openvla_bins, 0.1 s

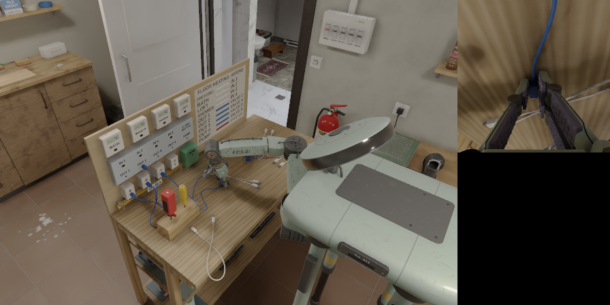R -25 151 1584, 20 67 72, -59 -50 63, 13. Base. Camera 1919, 1 -79 -62

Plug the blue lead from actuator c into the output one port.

126 120 122 128 127 127 0 128 128 128
